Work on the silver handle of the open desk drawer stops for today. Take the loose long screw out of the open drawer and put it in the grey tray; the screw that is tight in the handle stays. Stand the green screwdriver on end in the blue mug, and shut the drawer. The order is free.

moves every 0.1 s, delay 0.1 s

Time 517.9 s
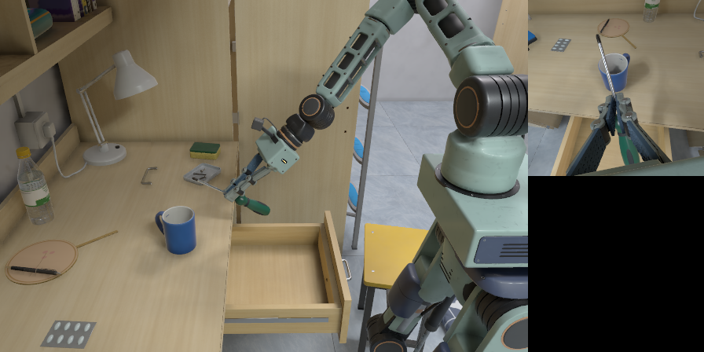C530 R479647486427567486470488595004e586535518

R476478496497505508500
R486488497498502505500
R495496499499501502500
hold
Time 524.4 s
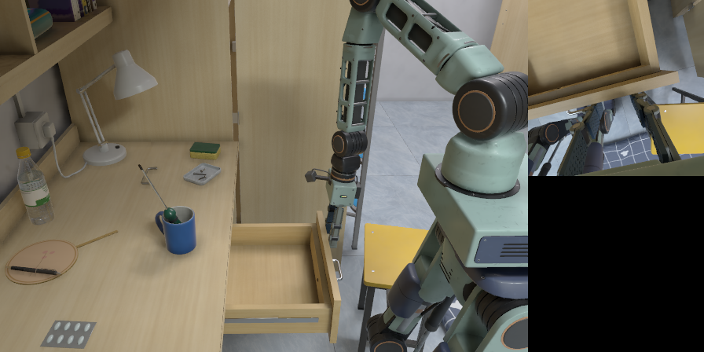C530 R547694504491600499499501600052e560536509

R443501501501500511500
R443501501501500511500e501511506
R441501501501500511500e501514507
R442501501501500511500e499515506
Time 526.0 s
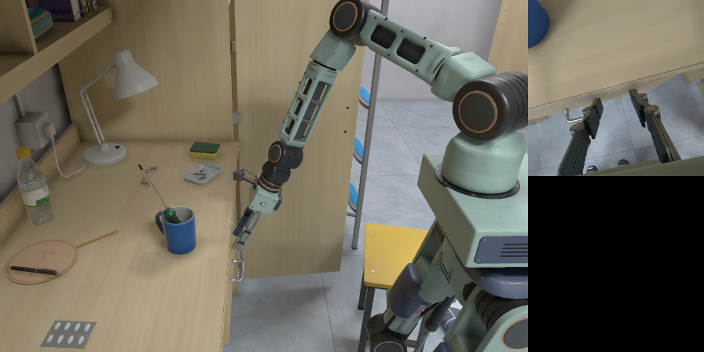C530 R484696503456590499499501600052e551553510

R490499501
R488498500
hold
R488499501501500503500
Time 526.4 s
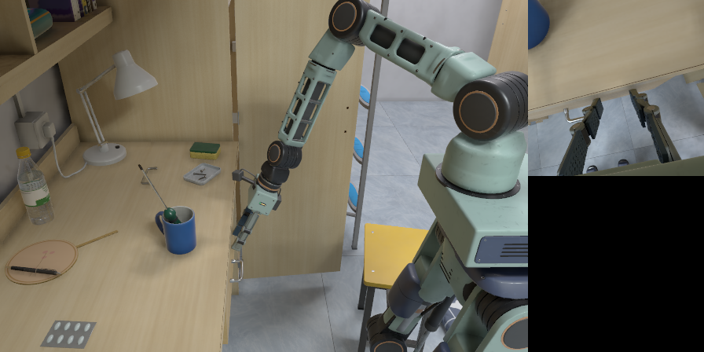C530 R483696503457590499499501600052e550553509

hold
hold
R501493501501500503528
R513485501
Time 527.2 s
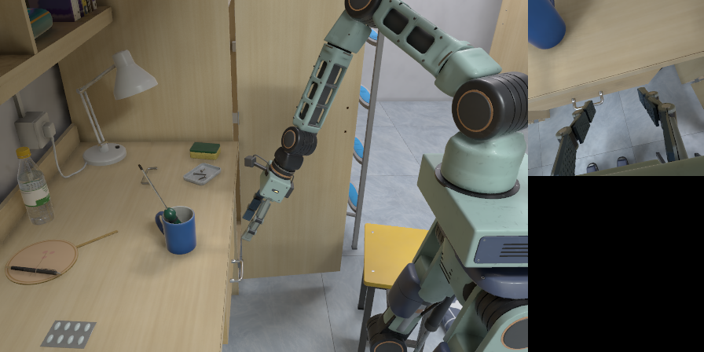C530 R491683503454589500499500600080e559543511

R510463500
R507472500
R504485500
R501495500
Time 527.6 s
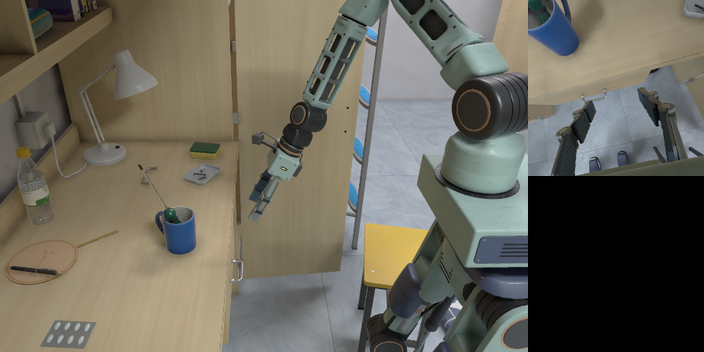C530 R495669503454589500499500600080e566528507

hold
hold
hold
hold
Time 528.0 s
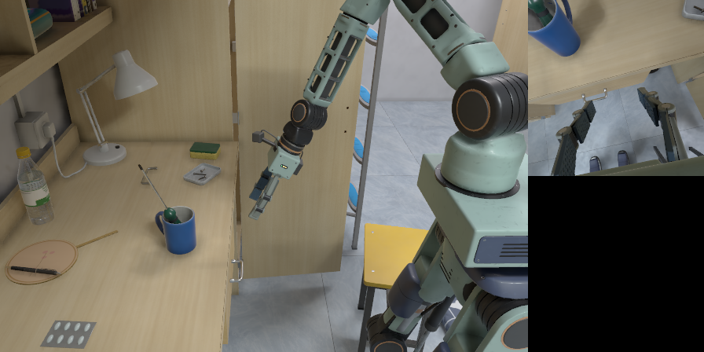C530 R495668503454589500499500600080e567527507

hold
hold
hold
hold
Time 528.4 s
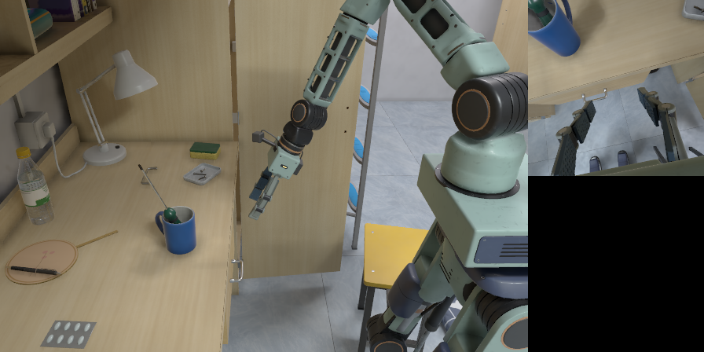C530 R495668503454589500499500600080e567527507

hold
hold
hold
hold
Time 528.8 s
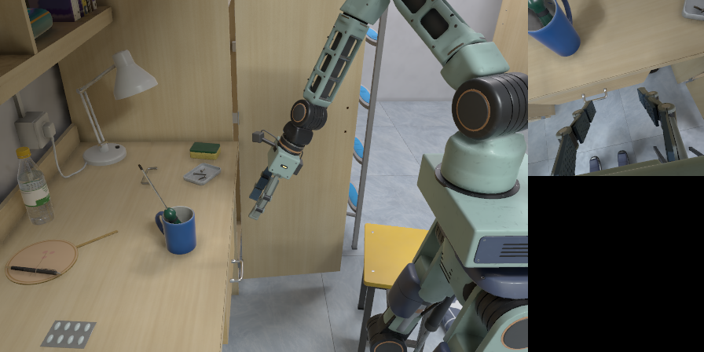C530 R495668503454589500499500600080e567527507

done
